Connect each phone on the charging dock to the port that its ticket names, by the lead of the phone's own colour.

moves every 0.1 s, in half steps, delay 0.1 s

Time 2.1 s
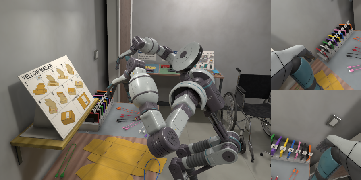C521 R479613679500600500411500546119t521486652i530630654m506630655e574591751 L479626551500600501589501454119t521514652i530370654m506370654e535640454

hold
Ri499500500m500498500
Ri497500500m500476498
Ri494500500m501446482
Ri493500499m502435454
Rm502454449
Rm502481465
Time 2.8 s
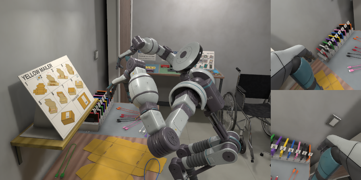C521 R479613679500600500411500546094t521486652i524628654m507573633e574591751 L479626551500600501589501454119t521514652i530370654m506370654e535640454

hold
Rm500499493
Ri499499500m500500495
R500502500t500503501i500496501m500500496
R501508498t500507501i500494500
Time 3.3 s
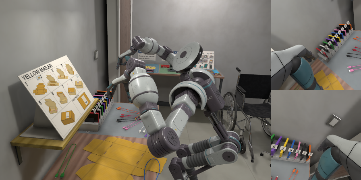C521 R479613679500600500411500546083t521486652i522624654m508554595e574591751 L479626551500600501589501454119t521514652i530370654m506370654e535640454

Rt500510501i500493499
R500504500t500510501i500493499
Rt500510500i500492499
Rt500510500i500491500
Rt500510499i500490495
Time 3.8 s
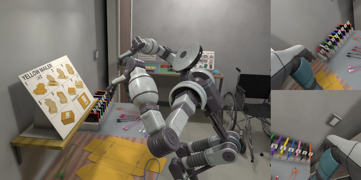C521 R479614679500600500411500546063t522500654i522611655m508554593e574592752 L479626551500600501589501454119t521514652i530370654m506370654e535640454

Rt500509499i501490490
Rt500509493i502491485 B499502501
Rt501511486i502492486 B497505503
Rt502510483i502491491 B495509505
Rt502506487i502491496 B493512507
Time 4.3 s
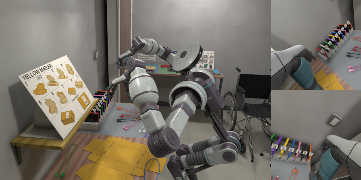C521 R478614678500600500411500546036t522518646i524594639m508554593e573592750 L479626550500600500589500455119t521514652i530370654m506370654e536640453

Rt501506493i501490499 B491515509
Rt500508498i501490500 B488518511
Rt500510500i501496501 B486522512
Ri500496500 B485525514
Rt500507500 B484527516
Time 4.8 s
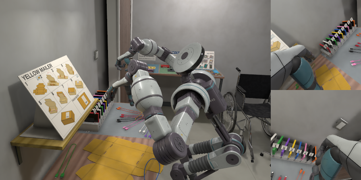C521 R477614663500600500410500543016t524530634i526580635m508554593e569592739 L482626535500600500591500458119t521514652i530370654m506370654e542640440

Rt500499499i500499499 B482529518
Rt500503497i501492497m500500498 B480532518
Rt500499500i500499501m500501500 B479534519
Rt500503501i500501501m500500501 B478536521
Rt500500501i500502501m500500501 B477537522
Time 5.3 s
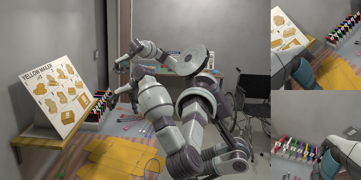C521 R475614634500600500407500537008t524536632i527574634m508554592e562592716 L488626507500600500593501463119t521514652i530370654m506370654e553640416

Rt501509497i501492496m500500498 B476539523
Rt500501500i500501500m500500501 B476539523
Rt500501501m500500501 B475540523
Ri499505502 B475540523
B475541524
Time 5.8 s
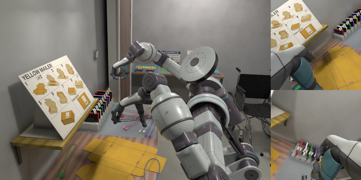C521 R474614597500600500404500529005t524539633i527576635m508554593e555592686 L498626472500600501596501471119t521514652i530370654m506370654e571640387

B475540524
B475540523
B476539523
B476538522
B477537521
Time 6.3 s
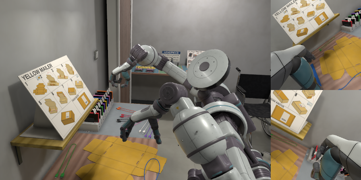C521 R478614559500600500402500521006t524540634i526577635m508554593e550592655 L512626436499600501598501479119t521514652i530370654m506370654e591640358

B478535520
B480533520
B481531519
B483529517
B484526515
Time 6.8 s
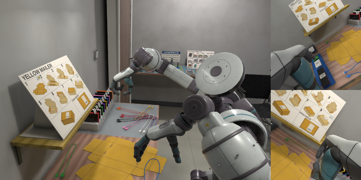C521 R483614527500600500401500514006t524540634i526577635m508554593e548591628 L526626407499600501599501487119t521514652i530370654m506370654e611640335

B486523513
B488520511
B490517510
B491514508
B493511506
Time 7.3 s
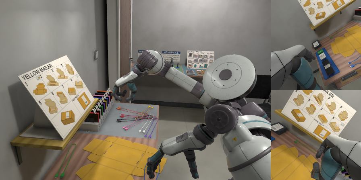C521 R487614507500600500400500509006t524540634i526577635m508554593e548591610 L536626389499600501600501491119t521514652i530370654m506370654e624640320

B496507504
hold
hold
hold
hold
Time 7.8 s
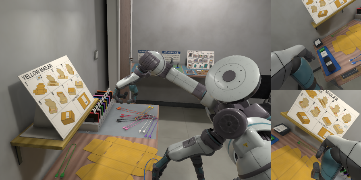C521 R489614501500600500400500508006t524540634i526577635m508554593e548591605 L539626384499600501600501493119t521514652i530370654m506370654e628640317

hold
hold
hold
hold
hold
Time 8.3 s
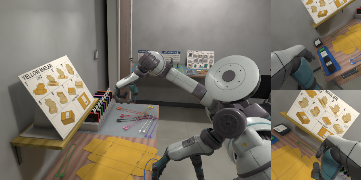C521 R489614501500600500400500508006t524540634i526577635m508554593e548592606 L539626384499600500600501493119t521514652i530370654m506370654e628640317

R500496500e494508498 L500496500
R503484500e485518493 L501486498e494494501
R503470500e479520488 L503472500e492484501
R500458500e481510485 L503458500e492470501
R500450500e482502481 L500448500e490460500
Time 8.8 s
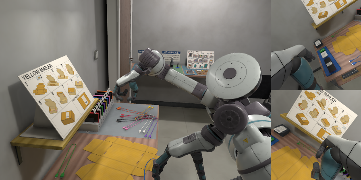C521 R489609501500600500400500508006t524539634i526577635m508554593e545594604 L539622384499600501600501492119t521514652i530370654m506370654e627639317

R503448500502500501500e485494480 L500446500e492456501
R501448498e490486484 L500448500499500502500e496454499
R500458500e493486487 L501460498e500462500
R500468500e495486491 L501468498e500470500
R500462500500500500500e496482489 L500460500e497464500
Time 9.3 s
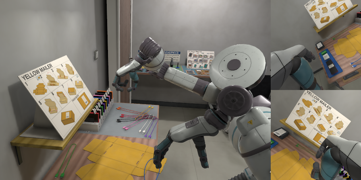C521 R489596501500600500400500508006t524540634i526577635m508554593e542592600 L539609384499600500600501492119t521514652i530370654m506370654e625628317

R498462499e496482489 L500462500e500464500
R500464500e496482489 L500464500e500466500
R499462502e496482489 L500460500e500462500
R500458500e496480489 L500458500e497460500
R500462500e494482488 L500460500e500462500
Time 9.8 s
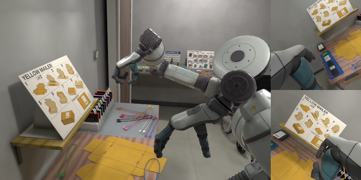C521 R489587501500600500400500508006t524540634i526577635m508554593e541588597 L539600384499600500600501492119t521514652i530370654m506370654e625618317

R500460500e495482486 L500460500e499460502
R498458499e495482483 L500456500e499456502
R497462500e495486483 L500460500e499458502
R497474500e494494485 L497472500e502470501
Re494506488 L497488500e499488502
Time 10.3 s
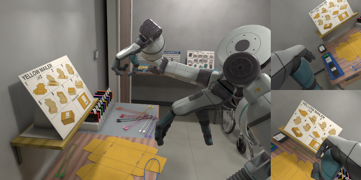C521 R489576501500600500400500508006t524540634i526577635m508554593e540583594 L539588384499600500600501492119t521514652i530370654m506370654e625607317

R498502499501500498500 L498498499501498498500
hold
L500498500500500500500
hold
R502496501
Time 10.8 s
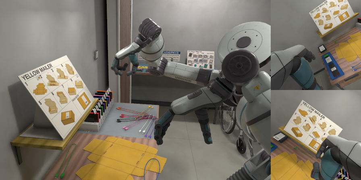C521 R489576501500600500400500508006t524540634i526577635m508554593e539584592 L539588384500600500600500493119t521514652i530370654m506370654e625606317

hold
R497500500
R496502499500496503500
R494502498502492504500
R494502498506490505500
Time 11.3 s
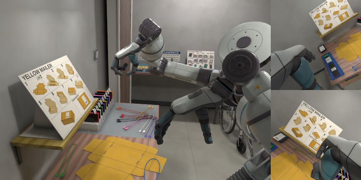C521 R488576501499600501400499506006t524540634i526577635m508554593e539584592 L539588384500600500600501493119t521514652i530370654m506370654e625606317

R492504497508488506500
R490506497507486508500e507494513
R487508497508482509500
R484508498511480511500
R482510496513476513500
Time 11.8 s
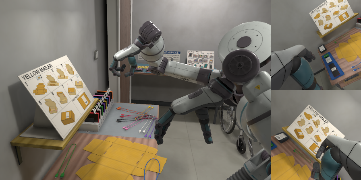C521 R485577501492599508401493493006t524540634i526577635m508554593e540583594 L539588384499600500600501493119t521514652i530370654m506370654e625606317

R480510497515474514500e509498517
R478512496518472516500e511494519
R477510497519470518500e513496523
R477510497522468520500e513498523
R476512499525466520500e515498527
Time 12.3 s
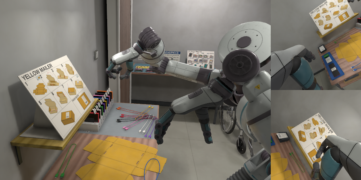C521 R479580500475595519407483467006t524539634i526577635m508554593e542583598 L539587384499600500600501493119t521514652i530370654m506370654e625606317

R474514497528464522500e513502523
R472514496532462525500e514500524
R474514495533460526500e518498529
R474512497536458528500e519498530
R474510497538456530500e521500532
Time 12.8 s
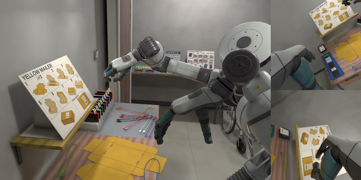C521 R471583500448579531429480433006t524539634i526577635m508554593e546582604 L539588384499600500600501493119t521514652i530370654m506370654e625606317

R474510497540456534500e523500533
R471504495543456539500e523502533
R467502497545456543500e526500535
R464492497544458547500e527500537
R462484503541462552500e530500539
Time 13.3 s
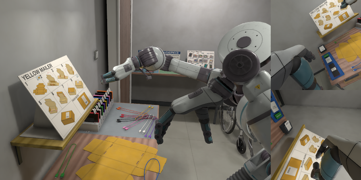C521 R461582498414543529466494406006t524539634i526577635m508554593e551582612 L539587384499600500600501493119t521514652i530370654m506370654e625606317

R458474508537466554500e529502535
R456462514532470556500e530502536
R457460520530474556500e527506531
R460458522528474555500e528504532
R466466527531476552500e528508532
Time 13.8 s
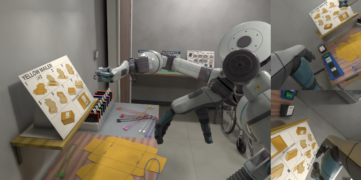C521 R450572500401490508490515402006t524539634i526577635m508554593e558582620 L539588384499600500600501493119t521514652i530370654m506370654e625606317

R471474531533476549500e528504529
R478492531537476544500e526506528 Le500500500
R485512532540476539500e526504525
R489532534547476534500
R490554538552478528500
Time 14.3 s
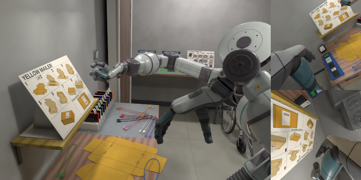C521 R445568506414455478500544410006t524539634i526577635m508554593e565582628 L539588384499600500600501493119t521514652i530370654m506370654e624606317

R493568545554478525500
R492586555558480520500e527506524 Le500500500
R493602568563482514500e526504523 Le500500500
R493614581563484506500e527500521
R494626595566488501500e527500521 Le500500500
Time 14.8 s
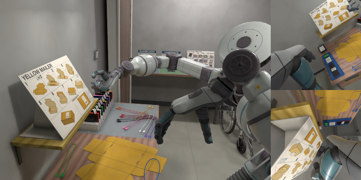C521 R444590519430462440502583445006t524539634i526577635m508554593e572584634 L539588384499600501600501493119t521514652i530370654m506370654e624606317

R497628607565490498500e524500518
R501634622566492493500e525498517
R504632638567494489500e525498517 Le500500500
R500634660568498487500e523500516
R494650673566498483500i499507503e517514514
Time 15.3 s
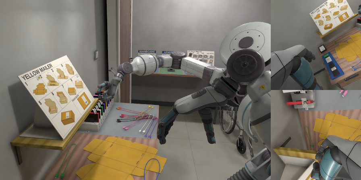C521 R447624548435507424510600501005t524539634i527574634m508554593e579584639 L541587383499600501600501493119t521514652i530370654m506370654e624606317

R509630670563500481500i500502501
R531602669562502480500
R547582667560502478500i500499500e520498510
R551576665558504474500e515506510
R550570663554506473500
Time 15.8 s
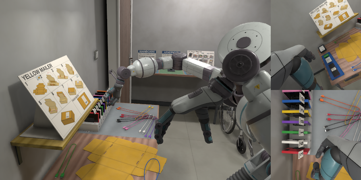C521 R453656594442556441526582552006t524539634i526577636m508554593e585587644 L539587384499600501600501493119t521514652i530370654m506370654e624606317

R551566659551506474500
R554548649548506474500
R560532638545508475500
R561522626540508475500
R558516614537508476500e509506505
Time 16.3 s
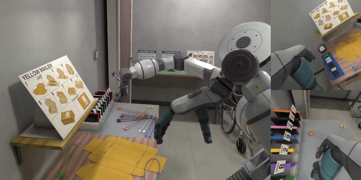C521 R468670636456586474544546577006t524539634i526577636m508554593e590588647 L539588384499600500600501492119t521514652i530370654m506370654e624606317

R552512602534508479500e511510506
R548508588530508481500
R545504579526506483500
R539496564522506484500
R533494551518506486500
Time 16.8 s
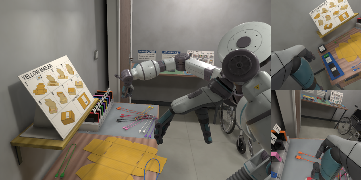C521 R482673662472596501554515583006t524539634i526577636m508554593e593589648 L539588384499600500600501492119t521514652i530370654m506370654e624606317

R525496540516504490500
R519498530511504493500
R514498521507502495500
R507498511504502498500
hold
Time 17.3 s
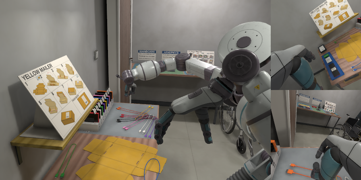C521 R489672672479597512558503582006t524539634i526577636m508554593e594589649 L539588384499600500600501493119t521514652i530370654m506370654e624606317

R500502497501500498500
hold
R500500500
R499500502
R499504502
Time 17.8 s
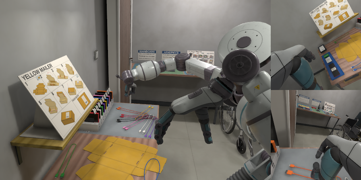C521 R489672672480597513558501582006t524539634i526577636m508554593e594589649 L539588384500600500600501493119t521514652i530370654m506370654e624606317

R494514501500498500500
R489530501
R482546504500496500500
R478556506499494502500
R477560507499494502500
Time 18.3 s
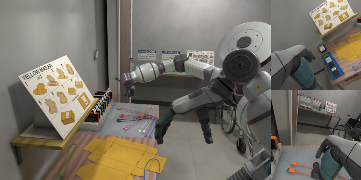C521 R486679672480597512556501583006t524539634i526577636m508554593e591591647 L539588384499600500600501493119t521514652i530370654m506370654e624606317

R475562506502494501500
R476562504502494501500
R478558503500494500500
R481550505
R485536503502496501500
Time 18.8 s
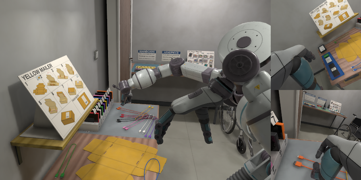C521 R480695674479597511552502586006t524539634i526577636m508554593e584598644 L539588384499600500600501493119t521514652i530370654m506370654e624606317

R492524501 L500500500
hold
R500504500
hold
hold
hold
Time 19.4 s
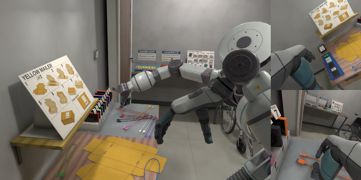C521 R478699674478597511550501586006t524539634i526577636m508554593e581601642 L539588384499600500600501493119t521514652i530370654m506370654e624606317

R493504502
R485508506
R473516509
R465522513501500498500
R469526511
R478526508
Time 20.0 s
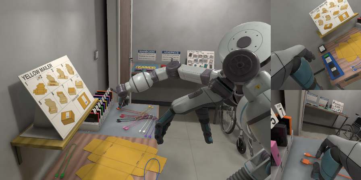C521 R473702676479597511550501586006t524539634i526577636m508554593e576604638 L539587384499600500600501493119t521514652i530370654m506370654e624606317

R489522504
R496520502
R497514500
R499510502
hold
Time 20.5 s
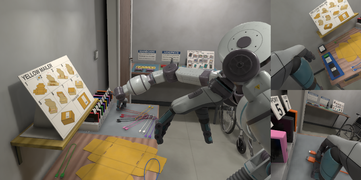C521 R470708677479597511550501586006t524539634i526577636m508554593e571608634 L539587384499600500600501492119t521514652i530370654m506370654e624606317

hold
hold
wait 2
R500506500t500503500i501496500
R500510500t500505500i501495500
Ri501495500
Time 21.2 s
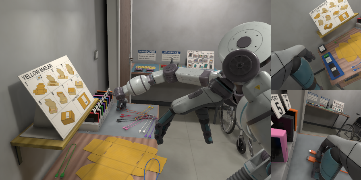C521 R470708677479597512550501586004t525541633i527575636m508554593e571608634 L539588384499600500600501493119t521514652i530370654m506370654e624606317

Ri500495500
Rt499502500i500495500
Rt500502499i500495498m500500499
Rt502513493i503486492m500500496
Rt503522488i505478486
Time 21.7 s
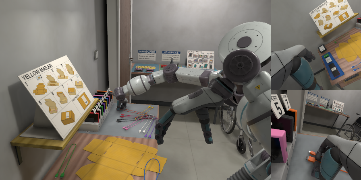C521 R470708677479597512550501586000t524543633i527571636m509554592e571608634 L539588384499600500600501492119t521514652i530370654m506370654e624606317

R498506499t503525486i505476484m500500496
R497504500m500500496
R497494500500496500500t504525485m500500496
R497480500500490500500i505475483m500500496
R494468498500480503500t504524486i505476484m500500496
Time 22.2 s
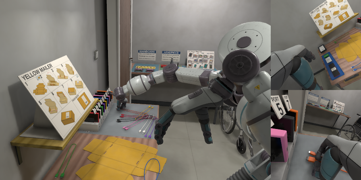C521 R470707677479597512549500587000t523544633i527572637m509555586e572608634 L539588384500600500600501493119t521514652i530370654m506370654e624606317

R490464497501472506500t504520489i505479486m500500496
R481472495501466506500t503516492i503482489m500500496e530474523
R472484491501464506500t502512494i503486491m500500496
R467500490499468504500i502486492m500501497
R471510495499474504500t503514493i502483490
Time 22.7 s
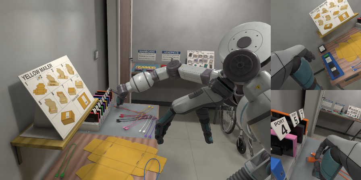C521 R466701676474596506527501596000t523544633i528572637m509555580e578602639 L539587384499600500600501493119t521514652i530370654m506370654e624606317

R478510498499482504500t504517491i504482488
R489506501500490503500t503514493i503484490
R494502501
Rt502512494i503486492
R500502500
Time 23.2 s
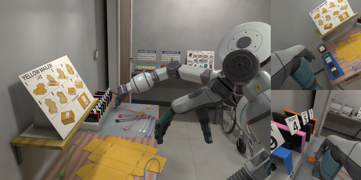C521 R461703675471596502513502599000t523544633i527572637m509556578e578603640 L539587384499600500600501493119t521514652i530370654m506370654e624606317

hold
hold
hold
R495500496
R492500494
R489500494500500497500
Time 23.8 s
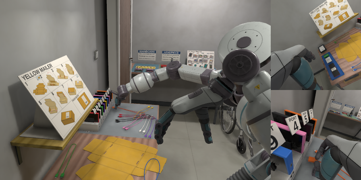C521 R460703674471596502513502599000t523544633i527572637m509556578e578603640 L539587384499600500600501493119t521514652i530370654m506370654e624606317

R488500499
R488500499
R490500500
R491500498500506500500
R491500498500510500500
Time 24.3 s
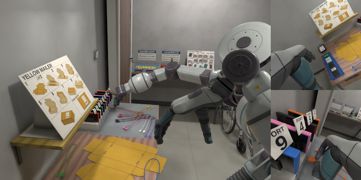C521 R458703674472596502513502599000t523544633i527572637m509556578e575604637 L539588384499600500600501492119t521514652i530370654m506370654e624606317

R491500495501516498500
R491498493500518497500t503514492i503484490
R489498491500516497500t504517491i504482489
R489500494500512500500t505519490i505480487
R491500495500508500500t505521488i505477485
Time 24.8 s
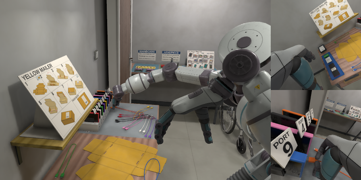C521 R457703673474596506527501596000t522545633i527572637m509556578e570606633 L539587384499600500600501492119t521514652i530370654m506370654e624606317

Rt506523486i506475483
Rt507524485i506474482
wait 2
R489500494
R488500493
R483500492
